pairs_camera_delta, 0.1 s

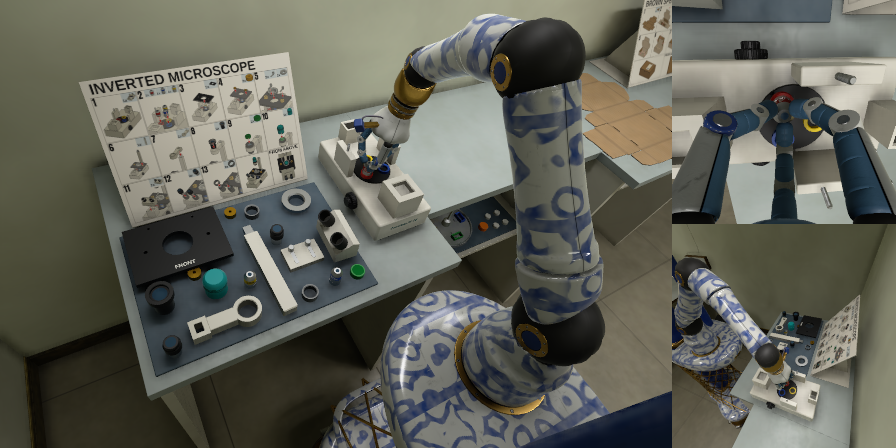R 83 -146 948, -33 59 73, 4 -77 64, 14, tips 0 -16 148, 14 6 147, -11 7 146. Base. Camera 754, 14 -61 -78

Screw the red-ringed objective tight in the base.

position x=-3 y=+4 z=+3 rotation rx=-0.9 ry=+0.7 rz=+1.0 grip=-14 thumb thumb_x=+0 thumb_y=+1 thumb_z=+0 index index_x=-6 index_y=+1 index_z=-2 middle middle_x=+0 middle_y=-4 middle_z=+1 | base forward=+0 left=+0 turn_left=+0.0
